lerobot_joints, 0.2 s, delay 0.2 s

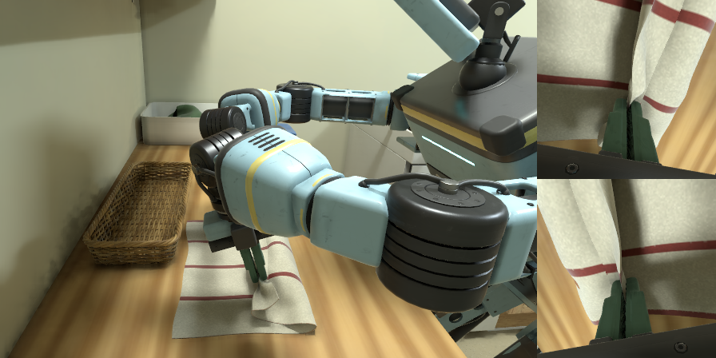R joints 123 22 -90 81 104 -99 -30, 525 -104 51, -29 -1 -96, 96 -1 -29, 2. L joints 124 21 -92 79 105 -98 -32, 530 102 55, -29 1 -96, -96 1 29, 3. Torso joints 303. Base. Camera 596 616 429, -13 -92 -37, -99 12 5
{"right_j1.pos": 122.9, "right_j2.pos": 21.8, "right_j3.pos": -90.1, "right_j4.pos": 80.5, "right_j5.pos": 103.5, "right_j6.pos": -99.0, "right_j7.pos": -29.7, "right_grip.pos": 2, "left_j1.pos": 124.5, "left_j2.pos": 21.3, "left_j3.pos": -91.8, "left_j4.pos": 79.0, "left_j5.pos": 105.2, "left_j6.pos": -97.9, "left_j7.pos": -31.9, "left_grip.pos": 2, "t1.pos": 303.3, "forward.pos": 0.0, "left.pos": 0.0, "turn_left.pos": 0.0}

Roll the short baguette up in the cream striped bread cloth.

{"right_j1.pos": 121.7, "right_j2.pos": 22.6, "right_j3.pos": -90.5, "right_j4.pos": 82.4, "right_j5.pos": 100.9, "right_j6.pos": -96.5, "right_j7.pos": -29.2, "right_grip.pos": 0, "left_j1.pos": 123.3, "left_j2.pos": 21.8, "left_j3.pos": -92.4, "left_j4.pos": 80.7, "left_j5.pos": 102.6, "left_j6.pos": -95.7, "left_j7.pos": -31.1, "left_grip.pos": 2, "t1.pos": 303.2, "forward.pos": 0.0, "left.pos": 0.0, "turn_left.pos": 0.0}
